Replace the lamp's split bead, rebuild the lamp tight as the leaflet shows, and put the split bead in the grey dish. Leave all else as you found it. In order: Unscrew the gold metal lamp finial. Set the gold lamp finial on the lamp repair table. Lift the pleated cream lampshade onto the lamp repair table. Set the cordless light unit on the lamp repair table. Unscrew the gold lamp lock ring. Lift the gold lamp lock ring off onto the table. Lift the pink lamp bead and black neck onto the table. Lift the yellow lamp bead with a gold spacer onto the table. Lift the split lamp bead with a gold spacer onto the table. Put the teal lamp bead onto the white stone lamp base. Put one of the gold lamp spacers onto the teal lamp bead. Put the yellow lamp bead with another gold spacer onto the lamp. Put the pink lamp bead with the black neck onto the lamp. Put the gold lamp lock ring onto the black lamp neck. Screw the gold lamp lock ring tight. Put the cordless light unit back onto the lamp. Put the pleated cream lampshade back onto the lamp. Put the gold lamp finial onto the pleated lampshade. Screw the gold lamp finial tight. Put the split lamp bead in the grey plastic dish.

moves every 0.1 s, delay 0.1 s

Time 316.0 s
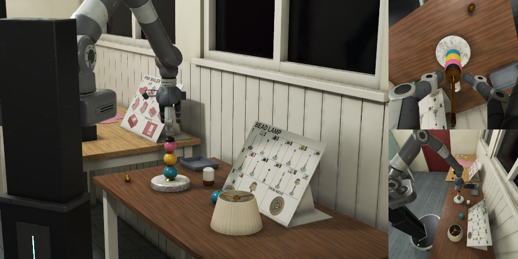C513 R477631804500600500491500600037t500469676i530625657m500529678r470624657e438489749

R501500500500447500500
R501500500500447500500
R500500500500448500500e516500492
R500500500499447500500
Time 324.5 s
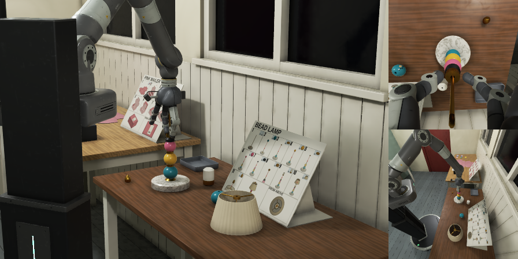C513 R477632804500600500453500588037t500469676i530625657m500529678r470621660e443489747

R500500500500447500500
R500500500500448500500
R500500500500447500500
R500500500500447500500
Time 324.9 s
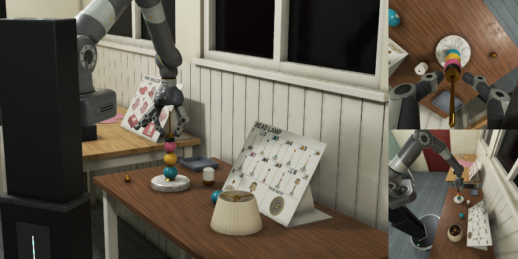C513 R477632804500600500403500524037t500469676i530625657m500529678r470621660e451489743

R501500500500448500500
R500500500500450500500
R500500500500459500500e511503494
R500500500500471500500t500505500m500495500r500503497
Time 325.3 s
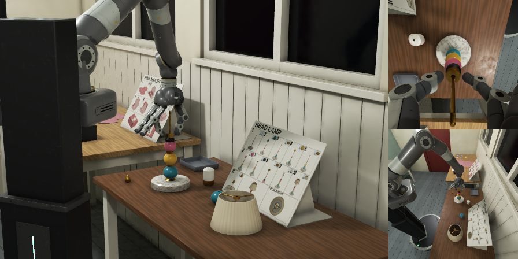C513 R477632804500600500415500448037t500469676i530625657m500529678r470621660e459490739

R499500500500485501500t500506500m500494500
R500500500
Rt500506500m500494500
Rt500502499m500496499
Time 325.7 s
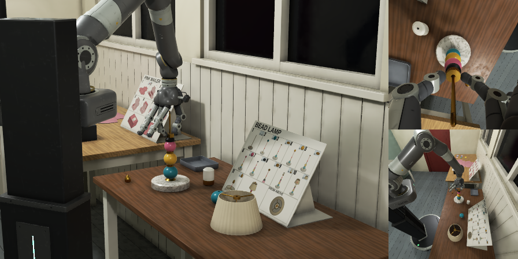C513 R477632804500600500427500432028t500473676i530625657m500525679r470620661e462491737

Rt500505498i500497502m500490497r500502498
Rt500509496i500493506m500485494r500498502
R500500500500502500500i500493506m500485494r500494505
R500500500500512499500t500510497i500492506m500484495r500493506
R500499500500524499500i500492506m500485495r500492506
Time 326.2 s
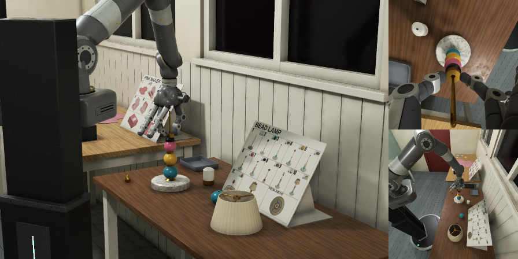C513 R477632804500600500424500435024t500475675i530619662m500523678r470617664e462491738

R500499500500537500500i500492506r500494504
R500500500500548500500t500510497i500492505r500495503
R500500500500553500500i500492505
R500499499500553500500i500492505r500495503
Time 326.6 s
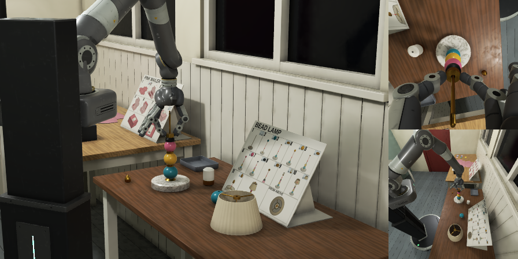C513 R477632804500600500400500492024t500475676i530609669m500522678r470608670e457490740

R500500499500553500500i500492505r500494503e480498511
R499500499500553500500
R499500499500553500500i500496502r500495503
R499500499500553500500r500495503
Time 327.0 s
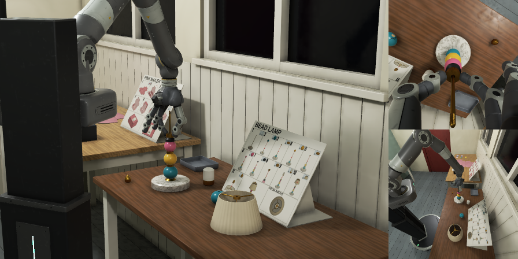C513 R477632804500600500427500569024t500475676i530600674m500522678r470602673e448489745

R499500500500553500500
R499500500500553501500i500499500r500498501
R499500500500553501500
R499500500500553500500i500498501e476504511
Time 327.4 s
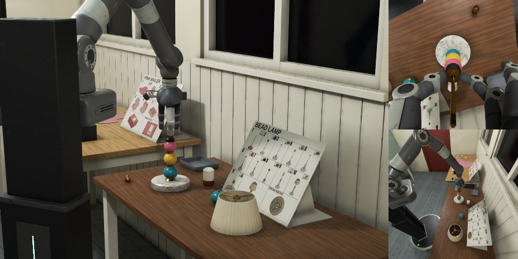C513 R478632804500600500502500600024t500475676i530598675m500522678r470598675e440489749

R498500500500552500500i500497501
R498500500500553500500
R499500500500553500500
R499500500500553500500
